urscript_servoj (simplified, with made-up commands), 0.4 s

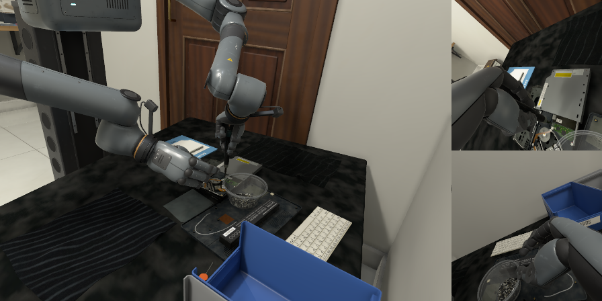R joints 36 50 -73 102 151 32 -16, 542 -29 638, 30 81 -50, 94 -34 1, 8, tips 16 29 123, 25 64 125, 6 44 75, -13 40 67. L joints 63 28 -84 73 91 -104 -160, 489 130 622, -8 -3 -100, 78 -62 -4, 7, tips 16 -34 123, 24 -57 124, 6 -59 124, -14 -43 56. Torso joints 526. Base. Camera 883 -468 960, -50 74 -44, 81 59 7
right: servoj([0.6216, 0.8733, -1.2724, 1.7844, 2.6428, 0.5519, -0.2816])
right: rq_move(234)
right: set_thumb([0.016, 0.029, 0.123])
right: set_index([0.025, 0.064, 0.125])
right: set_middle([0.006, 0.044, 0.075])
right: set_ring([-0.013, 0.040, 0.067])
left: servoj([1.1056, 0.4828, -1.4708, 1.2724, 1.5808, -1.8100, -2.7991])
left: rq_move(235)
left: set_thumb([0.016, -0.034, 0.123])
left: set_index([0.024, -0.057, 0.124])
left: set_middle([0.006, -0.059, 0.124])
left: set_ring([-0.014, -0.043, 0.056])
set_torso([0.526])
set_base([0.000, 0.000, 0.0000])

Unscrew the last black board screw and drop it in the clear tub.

right: set_thumb([0.017, 0.029, 0.124])
right: set_index([0.025, 0.063, 0.125])
left: servoj([1.1030, 0.4770, -1.4724, 1.2619, 1.5776, -1.8072, -2.8042])
left: rq_move(255)
left: set_thumb([0.022, -0.069, 0.106])
left: set_index([0.023, -0.039, 0.116])
left: set_middle([0.006, -0.040, 0.114])
left: set_ring([-0.013, -0.042, 0.057])
